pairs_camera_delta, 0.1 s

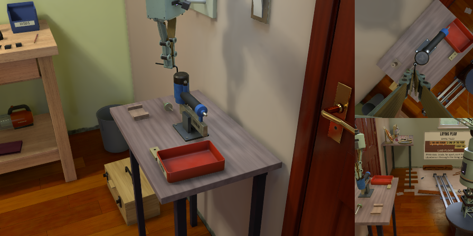R -29 -200 1296, 4 87 49, -53 44 -73, 3. Base. Camera 672, -3 -87 -48

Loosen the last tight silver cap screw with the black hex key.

position x=-2 y=+4 z=-6 rotation rx=-0.9 ry=-12.5 rz=-7.1 grip=-3 | base forward=+0 left=+0 turn_left=+0.0
